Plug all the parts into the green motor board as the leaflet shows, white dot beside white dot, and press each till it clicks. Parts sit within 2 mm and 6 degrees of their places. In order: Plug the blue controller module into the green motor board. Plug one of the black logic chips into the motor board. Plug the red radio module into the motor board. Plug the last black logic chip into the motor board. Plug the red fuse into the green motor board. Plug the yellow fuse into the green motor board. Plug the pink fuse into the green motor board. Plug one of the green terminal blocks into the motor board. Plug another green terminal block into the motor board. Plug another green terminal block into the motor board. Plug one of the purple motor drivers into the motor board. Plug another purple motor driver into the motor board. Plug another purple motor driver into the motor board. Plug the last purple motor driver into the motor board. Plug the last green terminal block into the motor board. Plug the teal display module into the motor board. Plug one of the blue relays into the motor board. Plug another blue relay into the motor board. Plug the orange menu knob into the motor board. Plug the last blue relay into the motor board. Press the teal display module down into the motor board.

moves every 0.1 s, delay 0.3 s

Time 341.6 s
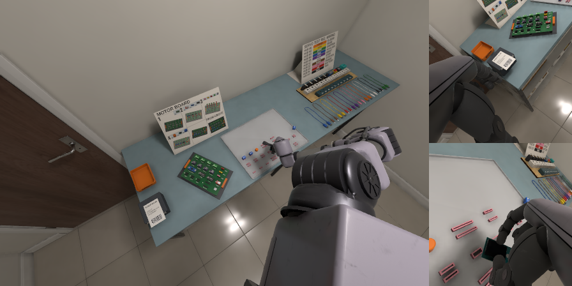C560 R588713359500600499547501588007t515530609i522560610m505545563r488543556l472541551e620603305 L427640188518597483514480403096t515512623i526395624m505394625r484394622l460398603e464626116 E436560

R455501478499462501500
R455501479499462501500
R454500478499461501500
R454500478499462501500
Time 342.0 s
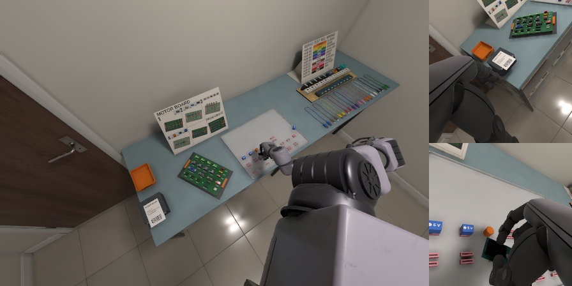C560 R569713349500600497494503600008t515530609i522560610m505545563r488543556l472541551e621606298 L427640188518597483514480403096t515512623i526395624m505394625r484394622l460398603e464626116 E436560

R456501479499463501500
R459501481499466500500
R462500483500468500500
R462500483500469500500
